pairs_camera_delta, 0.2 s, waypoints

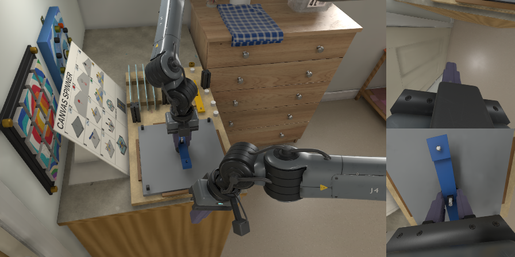R -37 43 878, -3 66 75, 98 -13 16, 28. L 7 207 631, -40 66 63, 90 14 42, 0. Base. Camera 1572, 4 -67 -74

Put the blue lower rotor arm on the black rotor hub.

R: position x=+0 y=+1 z=+0 grip=+12 | L: position x=+0 y=+0 z=+0 | base forward=+0 left=+0 turn_left=+0.0
